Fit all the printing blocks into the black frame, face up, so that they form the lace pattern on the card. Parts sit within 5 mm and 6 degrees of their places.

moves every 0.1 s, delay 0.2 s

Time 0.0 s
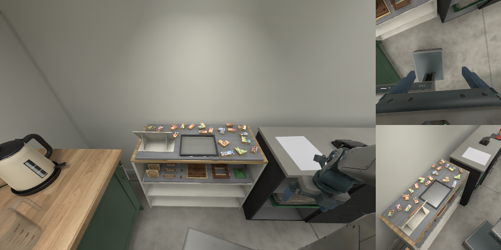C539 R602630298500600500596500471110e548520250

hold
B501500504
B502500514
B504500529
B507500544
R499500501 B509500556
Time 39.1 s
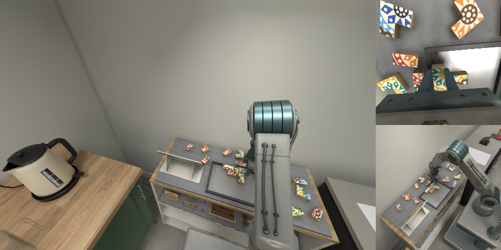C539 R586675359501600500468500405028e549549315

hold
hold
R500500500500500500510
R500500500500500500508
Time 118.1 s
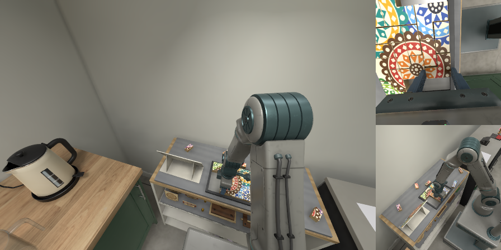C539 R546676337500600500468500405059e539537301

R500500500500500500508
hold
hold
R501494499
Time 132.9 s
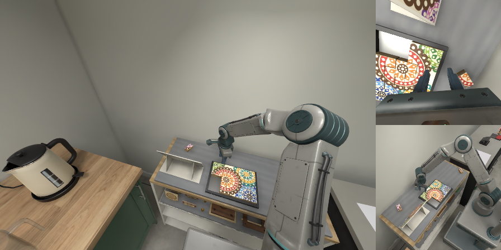C539 R553666377505600503486498599041e575552311

R514512527501481496500
R507511513501490498500
R502506505
hold
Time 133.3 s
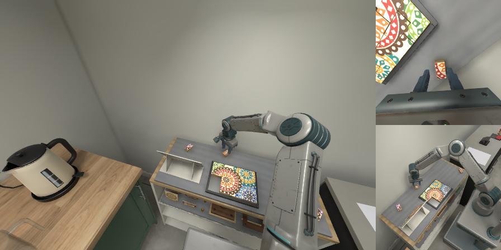C539 R563669394511599507447500585041e579564319

hold
hold
hold
R500508500
R500516500
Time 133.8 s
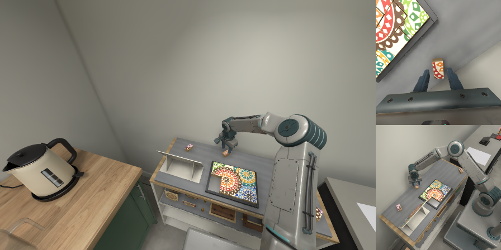C539 R564670396512599507444500583041e579565320

R500519500
R500515500
R500508499
hold
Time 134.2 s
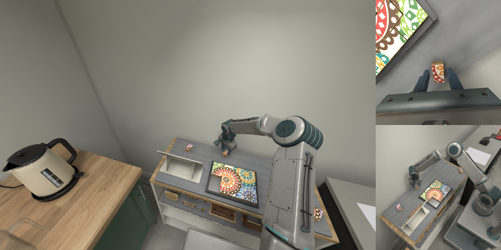C539 R564676396512599507444500583041e579568322

hold
hold
R500500500500500500460
hold
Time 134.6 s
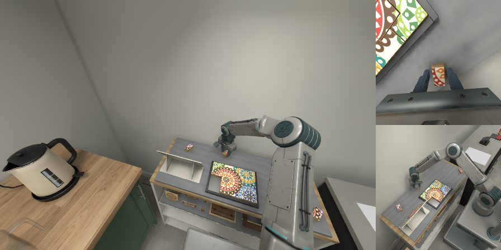C539 R564678395512599507444500583041e579569323

hold
hold
R500498500
R500487500
R499474499500502500500
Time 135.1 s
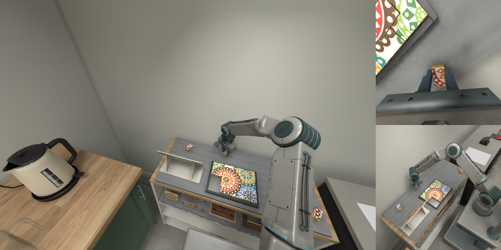C539 R564678395512599507444500583028e579569323

R496462491500514501500
R493458482500527503500e495469479
R489467473500539505500e492469479
R486483468500548505500e488473482
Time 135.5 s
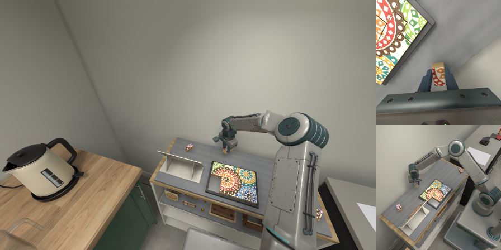C539 R562666393511599506456499590028e578563319

R484495467499552505500
R485499467499552504500
R486500466498552503500
R485500466498552502500
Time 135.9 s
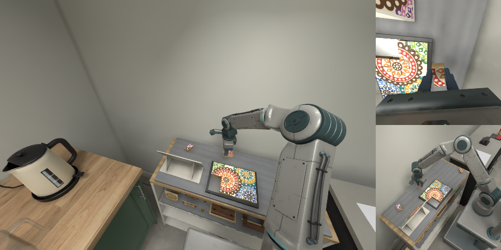C539 R557659380507600501524498597028e573551311

R485500467497552502500
R485499466496552501500
R486500467496552500500
R486503468496550499500
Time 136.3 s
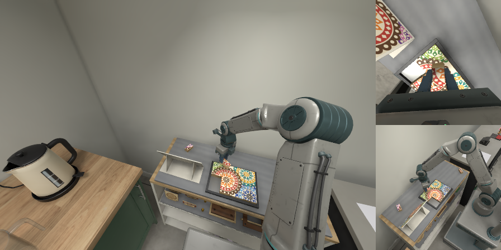C539 R550659366502600494585501553028e565543305

R487510471495546498500
R489517475495539498500
R493520484497525499500
R497518492499512500500
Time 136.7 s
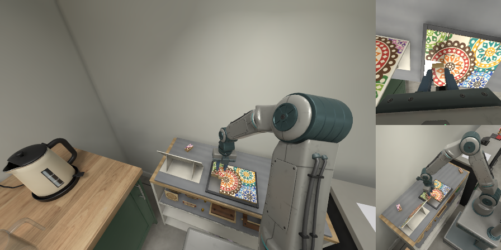C539 R544662353498599489599500485028e557538301

R499511497499505500500
hold
hold
hold
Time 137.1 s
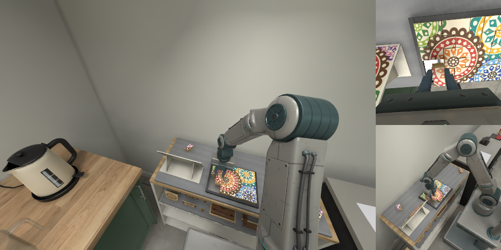C539 R542668350496599487595499468028e555540304

R500503500
R500507500
R500508500
R500508500
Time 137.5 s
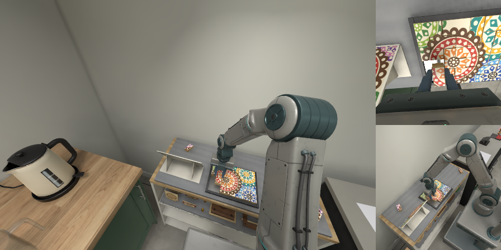C539 R542669350496599487595499468028e555540305

R501509500
R502509501
R502509501
R501508500
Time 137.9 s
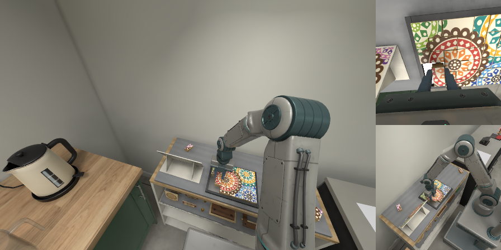C539 R543673350496599487595499468028e555542307

hold
R500501500
hold
hold
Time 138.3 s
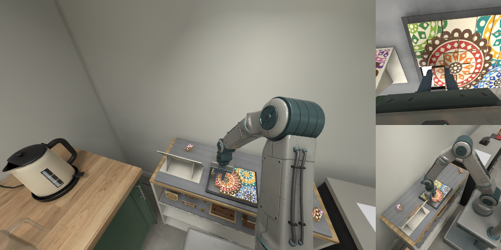C539 R543675350496599487595499468028e555544309

R501500500500500500510
R501500500500500500508
R500500500
hold
R500493500
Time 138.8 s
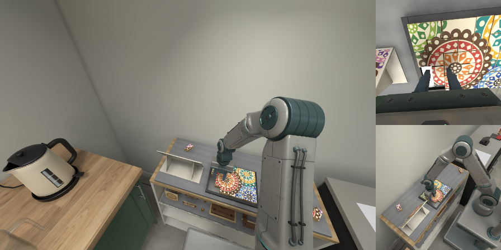C539 R543675350496599487595499468036e555544309

R501481499
R512473495501506499535
R529471488501516498500
R545478482500526497500e512482471
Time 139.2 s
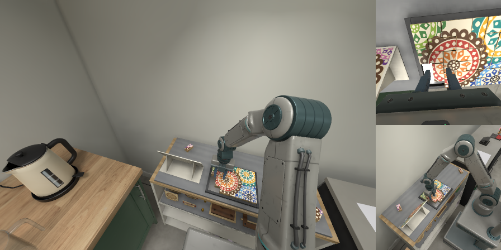C539 R544670350496599487594499467036e555542307

R554490479500531496500e514488476
R557498477501533496500e513492482
R558500476501533496500e512494485
R558500476501534496500e513496488
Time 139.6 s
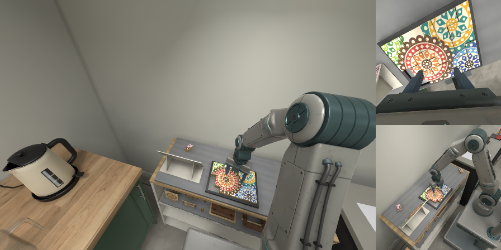C539 R563663342497599489575495434071e559535295

R558501477501534496500e515498490
R558500477501534496500
R558500476501533497500
R558500477501533497500
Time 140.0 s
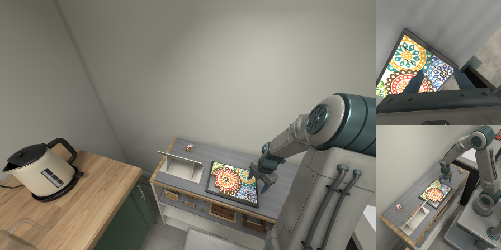C539 R587663331498600493533494406071e565533290

R558500477501534497500
R558500477501534497500
R558500477501533498500
R558500477502533498500
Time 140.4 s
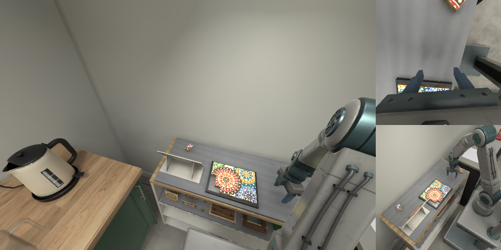C539 R612663321499600495483495401071e573534287

R559500477502534498500
R555504478502532498500
R548510481501528499500
R535515486501520499500
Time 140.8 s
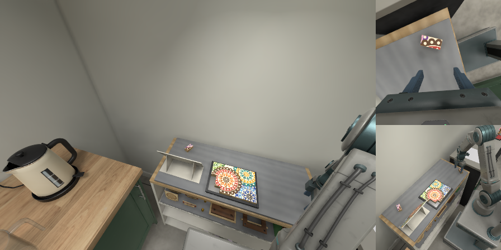C539 R637663311500600498438498421071e583538286

R519517493501511499500
R507514497500504499500
hold
R500501500500500500500
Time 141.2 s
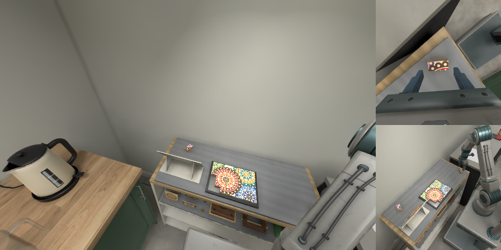C539 R649669305500600500420500439071e592544288

hold
R500500500
R500505500
R500513500
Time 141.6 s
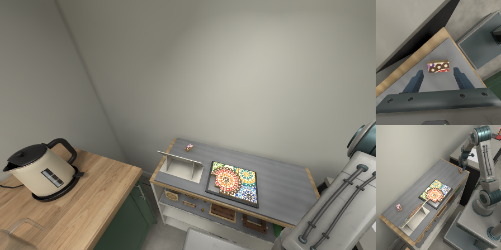C539 R650670305500600499420500440071e593545289

R500517500
R500516500
R499511500
R500505500
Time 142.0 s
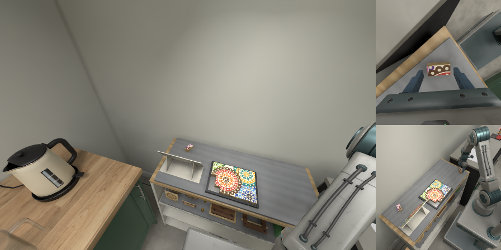C539 R649676305500600499420500440071e595548290

hold
hold
hold
R500500500500500500460
R500500500500500500460
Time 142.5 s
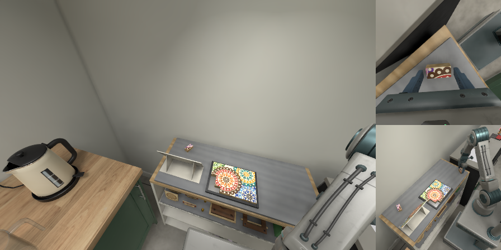C539 R650678305500600499420500440071e597549290

R500500500500500500460
R500500500500500500490
R499494500500500500490
R499482500500500500490e492490492
R495468501500496500500
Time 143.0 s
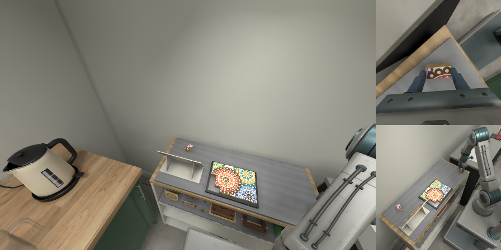C539 R650678305500600499420500440058e597549290

R488456504500488500500
R474459509500476500500
R459473515500462500500
R449487518500453500500
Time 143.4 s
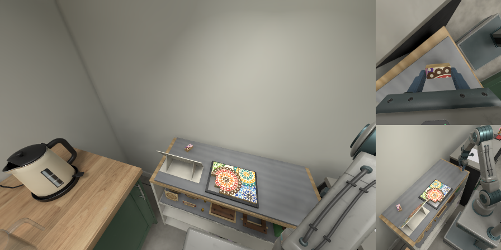C539 R647665306500600500425500434058e590542286

R446495519500450500500
R445499520500450500500
R445500520499450501500
R446500520499450501500
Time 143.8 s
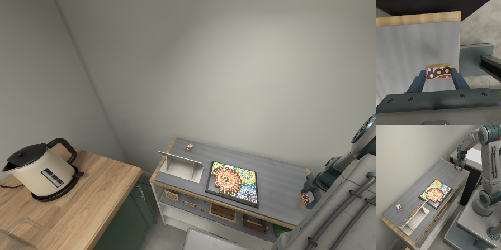C539 R628658313501600500479500402058e578533280

R446500519500450500500
R446500519501450500500
R445500519500449501500
R446500520500449500500
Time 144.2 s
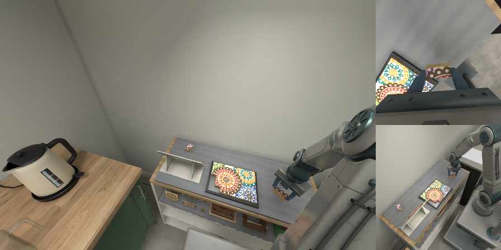C539 R604658322501600500551499414058e571530279

R446500520500450500500
R446500520500450500500
R446500519500450501500e496502509
R446500519500450501500e498504511
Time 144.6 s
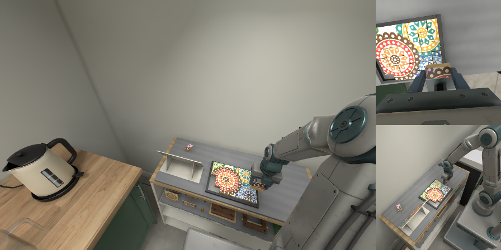C539 R581658331501600500596499472058e565529280

R446500519500450500500
R446501520500450500500
R446501520500450500500
R452507518500455501500
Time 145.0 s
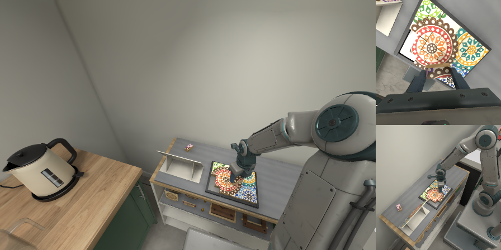C539 R558658339501600500589499545058e562530285

R460517514500463501500
R472523510500475500500
R486522505500487500500
R496515501
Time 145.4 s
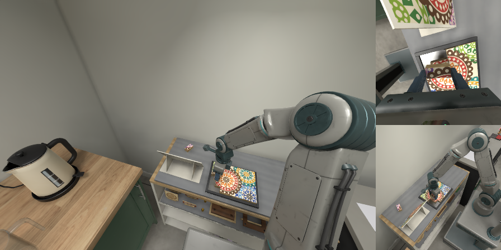C539 R538662347500600500543500590058e561535296

hold
R501501500
hold
hold
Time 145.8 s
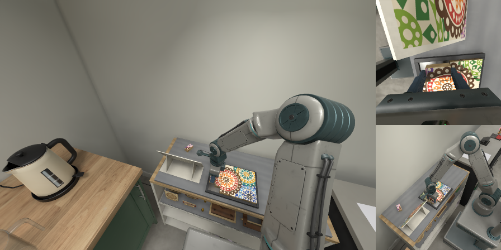C539 R534668348500600499532500595058e561540302

R500503500
R500506500
R500508500
R500508500
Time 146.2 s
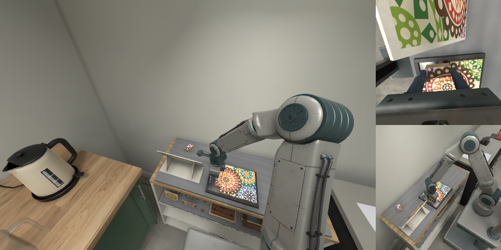C539 R534669349500600500532500595058e561540303

R501507499501500500500
R503507499
R503506499
R501506501
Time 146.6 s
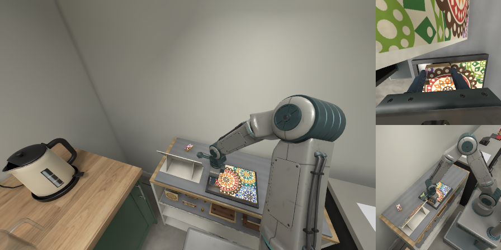C539 R535672348500600500532500595058e560541305

R500506501
R499505501
R500503501
R500501501
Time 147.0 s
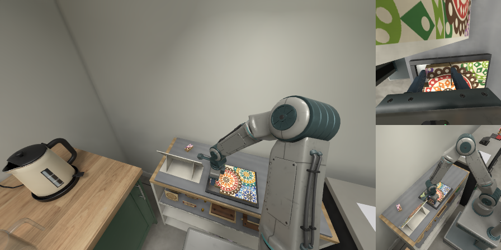C539 R535675348500600500532500595058e560543306

hold
hold
R500500500500500500510
R500500500500500500508
hold
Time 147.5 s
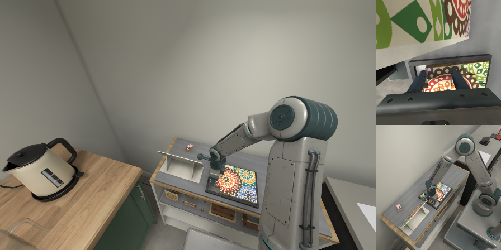C539 R535676349500600500532500595058e560543307

hold
R500494500
R500482501500501500500
R502476512500509500475
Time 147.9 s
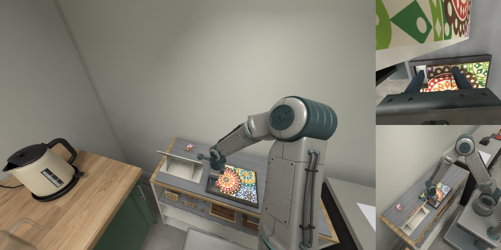C539 R535676349500600500532500595066e560543307

R504479532500522500500
R503488550499534501500
R499497558499542501500
R489501558500547500500
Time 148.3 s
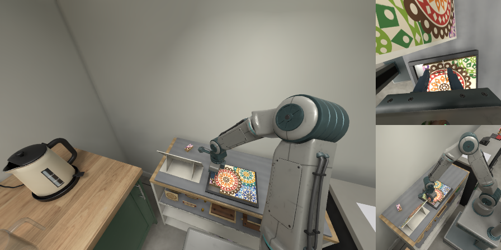C539 R536668355501600501546499589041e560541305

R478501555501549499500e474524530
R466499549501548499500e468524526
R458497543500547500500e462523522
R453496540500546500500
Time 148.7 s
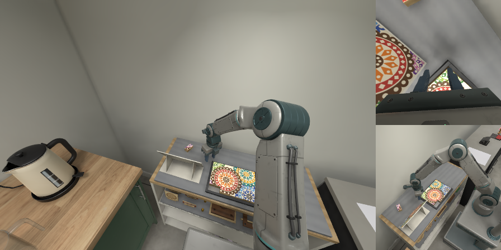C539 R532667379500600500591500541041e553550316

R454496540501547500500
R459499539501545500500
R466503538501542500500
R476509530501532500500
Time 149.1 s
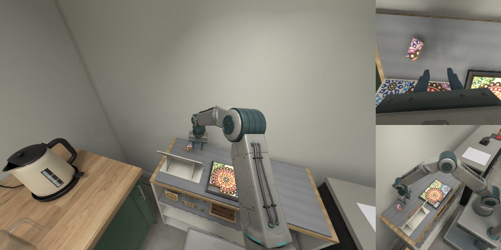C539 R514665397501600499596499474041e536561325

R486514518501519500500
R495512508501509501500
hold
R501501500500500500500
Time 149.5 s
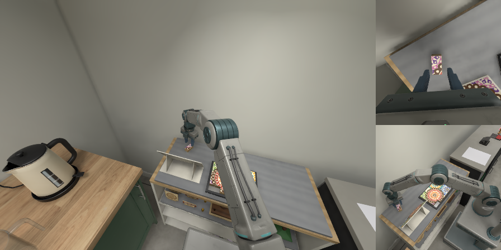C539 R503669409501600500574499433041e525575332

hold
R500500500
hold
R500504500
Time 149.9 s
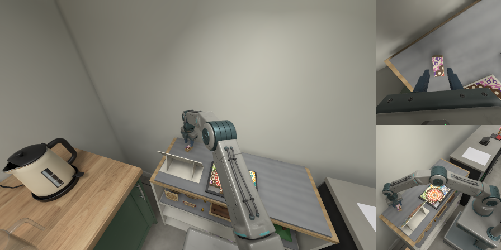C539 R502670410501600500572499431041e525577332

R500513500
R500518500
R500516500
R500511500
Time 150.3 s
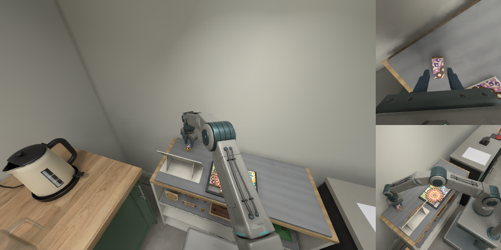C539 R502674410501600500572499431041e525578333

hold
hold
hold
hold
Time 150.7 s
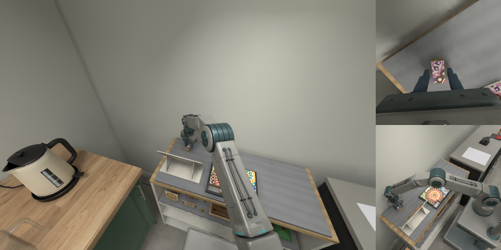C539 R502678410501600500573499431041e524581334

R501500500500500500460
hold
hold
hold
